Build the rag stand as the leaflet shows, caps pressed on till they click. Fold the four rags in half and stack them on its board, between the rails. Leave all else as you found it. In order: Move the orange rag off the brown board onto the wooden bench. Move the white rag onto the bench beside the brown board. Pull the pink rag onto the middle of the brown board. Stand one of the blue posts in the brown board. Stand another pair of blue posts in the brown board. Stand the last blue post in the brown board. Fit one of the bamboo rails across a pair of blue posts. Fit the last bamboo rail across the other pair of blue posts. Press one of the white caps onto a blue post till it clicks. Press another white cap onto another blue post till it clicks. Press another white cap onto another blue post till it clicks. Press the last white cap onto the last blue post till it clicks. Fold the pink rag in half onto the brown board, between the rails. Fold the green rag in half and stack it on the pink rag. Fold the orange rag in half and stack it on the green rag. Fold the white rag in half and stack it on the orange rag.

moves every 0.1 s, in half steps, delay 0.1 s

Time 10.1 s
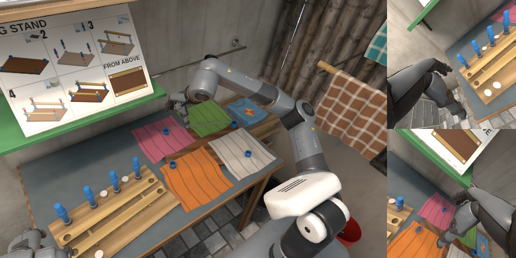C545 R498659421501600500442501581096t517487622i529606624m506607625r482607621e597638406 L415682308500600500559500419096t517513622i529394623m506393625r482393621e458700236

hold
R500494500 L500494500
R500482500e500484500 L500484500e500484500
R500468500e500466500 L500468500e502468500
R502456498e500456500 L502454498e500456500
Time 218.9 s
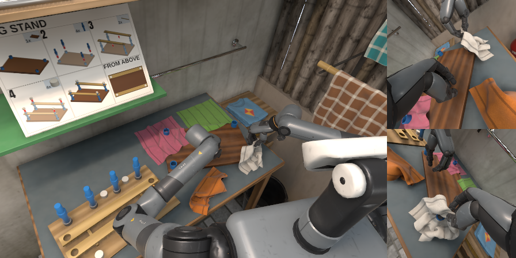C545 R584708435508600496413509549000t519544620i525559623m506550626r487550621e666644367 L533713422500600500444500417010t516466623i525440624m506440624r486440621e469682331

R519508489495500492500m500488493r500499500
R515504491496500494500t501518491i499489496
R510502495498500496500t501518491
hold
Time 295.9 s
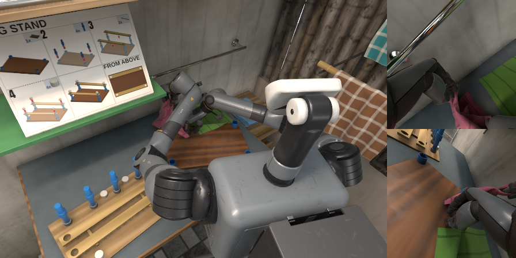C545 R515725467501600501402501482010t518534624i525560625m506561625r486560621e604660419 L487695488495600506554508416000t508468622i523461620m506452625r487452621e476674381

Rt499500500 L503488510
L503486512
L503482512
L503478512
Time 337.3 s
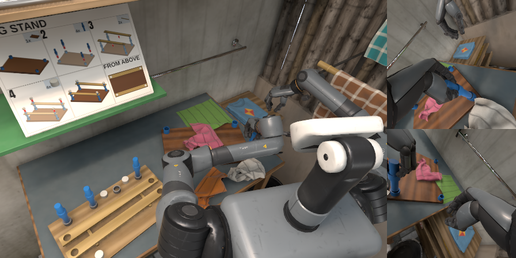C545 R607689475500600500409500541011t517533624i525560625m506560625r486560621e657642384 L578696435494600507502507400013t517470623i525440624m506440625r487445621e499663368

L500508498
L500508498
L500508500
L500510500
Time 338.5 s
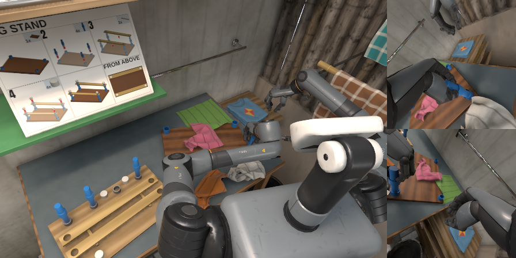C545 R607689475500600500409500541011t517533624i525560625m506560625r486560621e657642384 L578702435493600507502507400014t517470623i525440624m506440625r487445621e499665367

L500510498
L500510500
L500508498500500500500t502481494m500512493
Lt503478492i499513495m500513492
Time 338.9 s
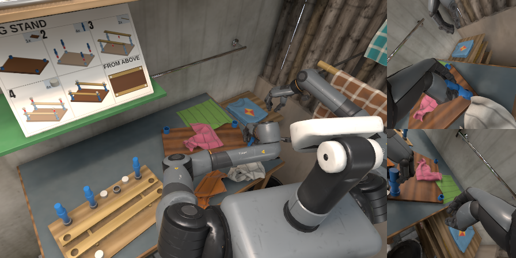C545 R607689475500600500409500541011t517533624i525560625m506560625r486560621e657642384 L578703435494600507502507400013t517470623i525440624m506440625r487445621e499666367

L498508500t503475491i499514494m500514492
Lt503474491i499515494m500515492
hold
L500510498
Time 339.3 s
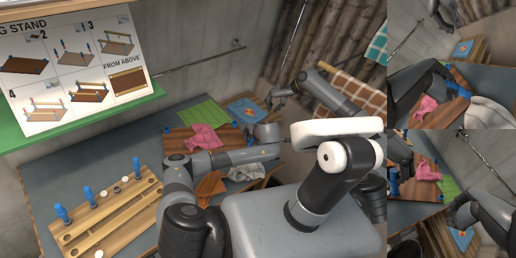C545 R607689475500600500409500541011t517533624i525560625m506560625r486560621e657642384 L578703435494600507501508400013t517470623i525440624m506440624r487445621e499666367

L500516500
L498518500
L498520498
L498522498
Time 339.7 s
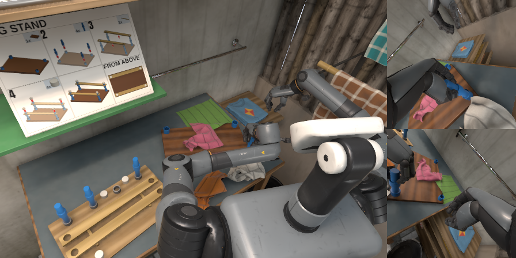C545 R607689475500600500409500541011t517533624i525560625m506560625r486560621e657642384 L578703435494599508501508400013t517470623i525440624m506440624r487445621e499666367

hold
L498524500t504472489m500510496
hold
L498524498
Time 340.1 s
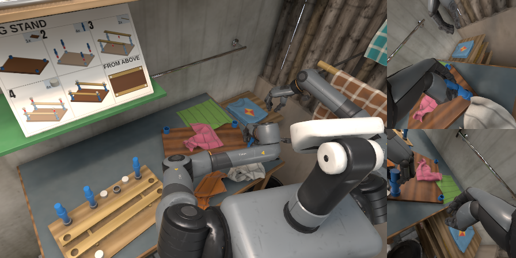C545 R607689475500600500409500541011t517533624i525560625m506560625r486560621e657642384 L578704435494599508501508400013t516469623i525440624m506439625r487445621e499666367

L498524500
hold
hold
L498526500
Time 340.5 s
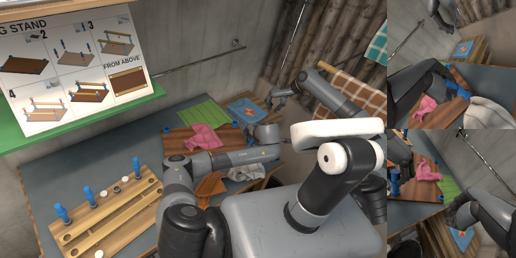C545 R607689475500600500409500541011t517533624i525560625m506560625r486560621e657642384 L579704435494599508501509400012t515468622i525439624m506439625r487445621e499666367

hold
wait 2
L498512502498500500500
L496518500496500500500
hold
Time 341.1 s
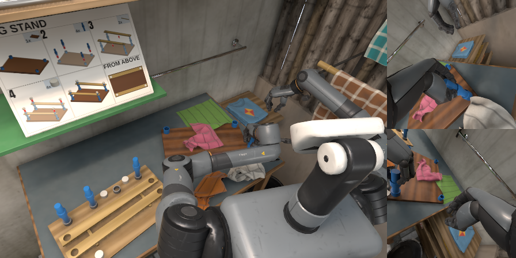C545 R607689475500600500409500541011t517533624i525560625m506560625r486560621e657642384 L579704434494599509501509400012t515468622i525439624m506438626r487445621e499666367

hold
L498516500
hold
hold
L498514500
L498512500
L498510500
L498508500498500502500
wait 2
L500506500
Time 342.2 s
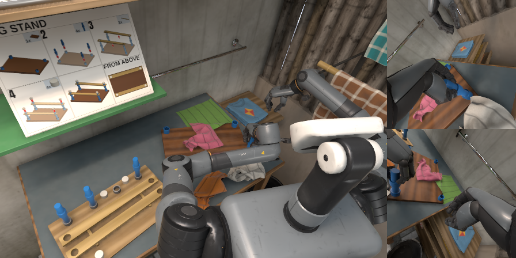C545 R607689475500600500409500541011t517533624i525560625m506560625r486560621e657642384 L578703434494599508501508400013t515468622i525439624m506438626r487445621e499666367

L500504502
L498502502
L498500500
hold
Lt504481494i499513496m500510496
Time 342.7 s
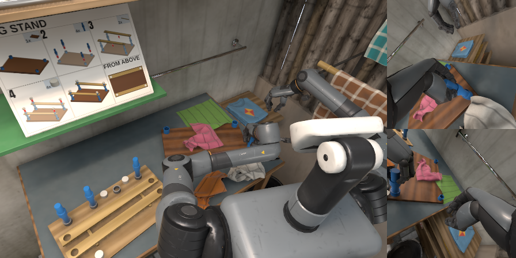C545 R607689475500600500409500541011t517533624i525560625m506560625r486560621e657642384 L578703434494600507501507400013t515468622i525439624m506438626r487445621e499666367

Lt504483494i499512496
hold
Lt503482494m500509496
L500498500
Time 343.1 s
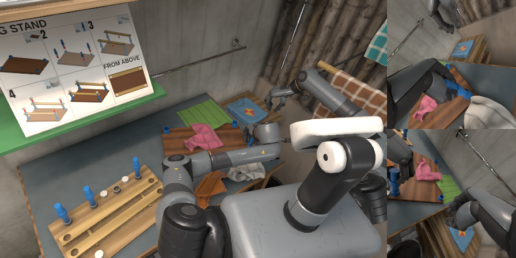C545 R607689475500600500409500541011t517533624i525560625m506560625r486560621e657642384 L578703434494600507501507400013t516468623i525439625m506439626r487445621e499666367

L500496500
L500494500
L502494500
hold
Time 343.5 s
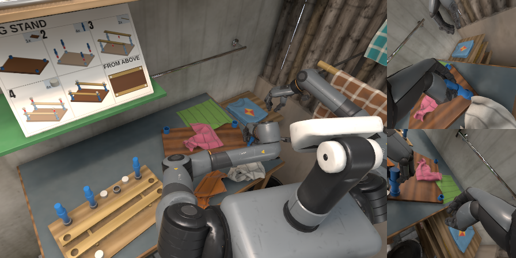C545 R607689475500600500409500541011t517533624i525560625m506560625r486560621e657642384 L578702434494600507501507400013t515468623i525439625m506439626r487445621e499666367

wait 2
L500502500
L500506500
L500508500
L500508498
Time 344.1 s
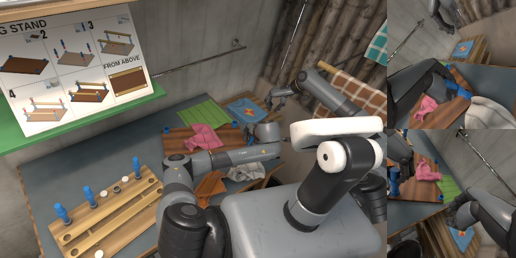C545 R607689475500600500409500541011t517533624i525560625m506560625r486560621e657642384 L578703435493600507501507400013t515468623i525439625m506439626r487445621e499666367

hold
Lt503480494
Lt504477492i499514495m500510495
Lt504475490i499516494m500511495
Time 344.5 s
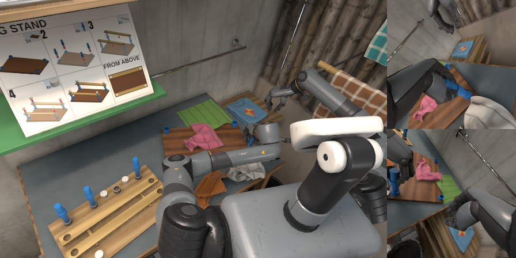C545 R607689475500600500409500541011t517533624i525560625m506560625r486560621e657642384 L578703434493599508501508400013t515468623i525439625m506439626r487445621e499666367

L500500500t504474489m500512494
hold
hold
hold
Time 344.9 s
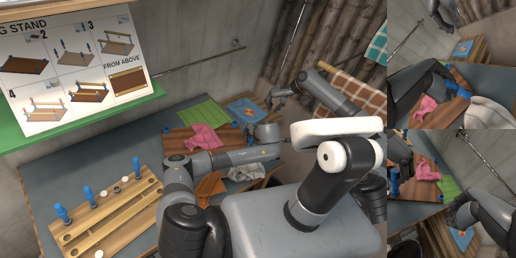C545 R607689475500600500409500541011t517533624i525560625m506560625r486560621e657642384 L578703435493600507501508400012t515467622i525439625m506438626r487445621e499666367

L500500498500500500500t504479493i499514495m500511495
Lt502491497i500506498m500505498
Lt500501500i500499500m500499500
Li500499500r500499500
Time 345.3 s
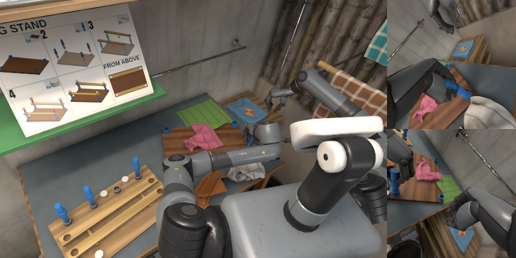C545 R607689475500600500409500541011t517533624i525560625m506560625r486560621e657642384 L578703434493599508501508400013t514468623i525439625m506438626r487445621e499666367

Lt500501500i500498500m500498500r500497500
Lt500502500i500498500m500497500r500497500
Lt500504500i500496500m500495500r499494500
Lt502511500i501491500m500490499r499489500
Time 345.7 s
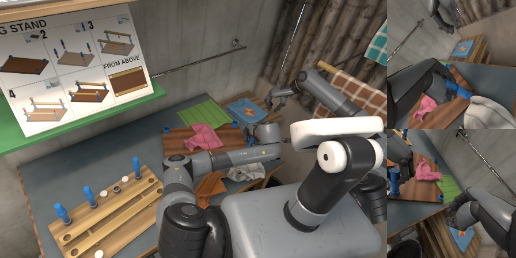C545 R607689475500600500409500541011t517533624i525560625m506560625r486560621e657642384 L578703434493600507501508400018t514470623i525436625m506436626r487443621e499666367

Lt502514501i501487500m500488499r499485500
Lt502510501m500490499
Lr499489500
hold
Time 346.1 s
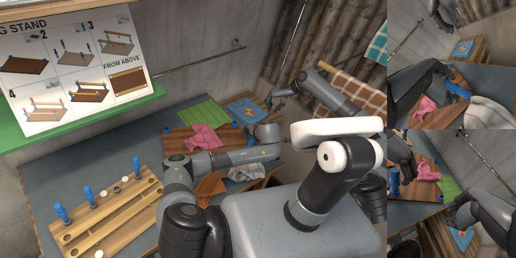C545 R607689475500600500409500541011t517533624i525560625m506560625r486560621e657642384 L578703434493600507501507400043t516483623i526424625m506424625r485428621e499666367

hold
hold
hold
hold
R486498493t500496500i500504500m500504500r500505500 L498484500
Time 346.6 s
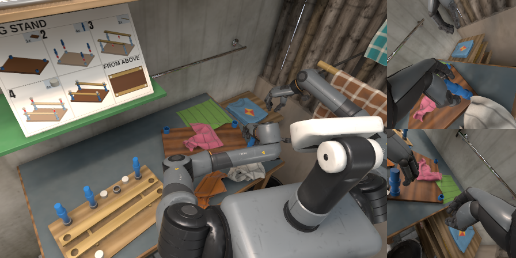C545 R607689475500600500409500541011t517533624i525560625m506560625r486560621e657642384 L578703434493600507501508400046t516484624i526422625m506421625r485422621e499666367

R471496486500502500500t500490500i501510500m500510500r499509500 L498466500
R453494477t500485500i501515500m500513500r499515500 L498444500
R442494470t500486500i501514500m500513500r499513500 L494428498
R434492468500502502500r499509500 L478428493498496500500e481470513
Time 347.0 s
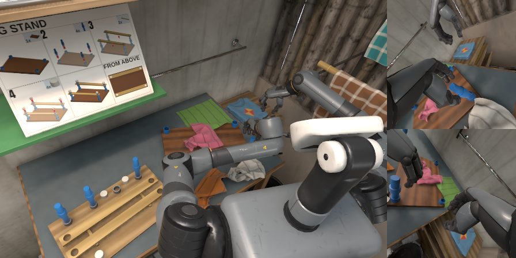C545 R599689472500600500409500542034t517522624i526572625m506572625r485572621e658642383 L578694435494600507501508400046t516484624i526422625m506421625r485422621e499664368

R434492468 L457444485498494498500e457466511
R434494468500502500500 L437468478498492498500e440480500
R434494468 L426488473496490498500
R434492470 L424500473496490498500
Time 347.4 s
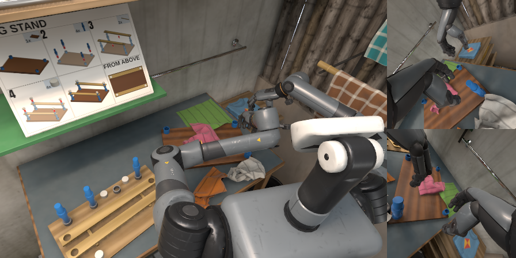C545 R585687465500600500410500543046t517516624i526578625m506578625r485578621e658642383 L568684431495600506506507400046t516484624i526422625m506421625r485422621e491659369

R434492470500502502500 L424502473498490498500
R436494468 L422502471498490500500
R436494468500502500500 L424502471496490500500
R436496468e485498513 L424500473496490498500e440508464
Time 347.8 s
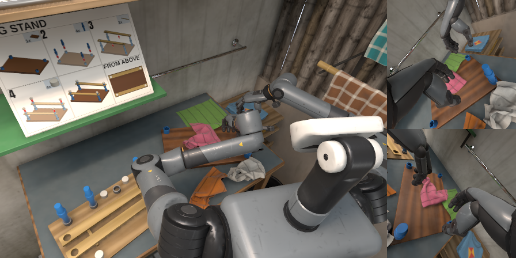C545 R571686458499600500410500544046t517516624i526578625m506578625r485578621e656643384 L551684425496600505514505401046t516484624i526422625m506421625r485422621e478663363

R438496466500502500500 L424502473496490498500e438506460
R438498464 L424502471496490498500e443506456
R436498464 L424500471496490498500
R438500464500502500500 L424500473498490500500
